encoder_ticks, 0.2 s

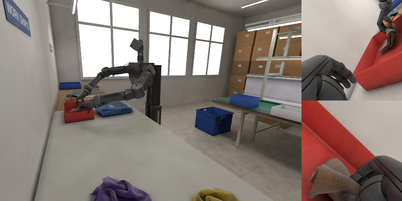R joints 83 46 -118 82 42 -31 72, 618 -279 80, 5 0 -100, 100 1 5, 6, tips 14 34 102, 18 54 105, 3 53 105, -10 49 103, -23 49 92. L joints 55 46 -71 77 130 -29 -71, 608 148 138, 25 -40 -88, -47 75 -47, 40, tips 13 -13 104, 18 -66 105, 3 -66 105, -11 -66 102, -23 -68 92. Torso joints 793. Base. Camera 711 1370 514, -48 -84 -24, -87 49 3
2998,2577,702,2982,2531,1691,2871,6,14,34,102,18,54,105,3,53,105,-10,49,103,-23,49,92,2669,2568,1237,2919,3523,1716,1239,40,13,-13,104,18,-66,105,3,-66,105,-11,-66,102,-23,-68,92,793,0,0,2048

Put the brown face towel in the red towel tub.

3043,2574,689,2981,2619,1680,2806,0,15,46,97,17,43,101,4,49,103,-10,48,103,-23,50,92,2669,2568,1237,2919,3523,1716,1239,40,13,-13,104,18,-66,105,3,-66,105,-11,-66,102,-23,-68,92,793,0,0,2048
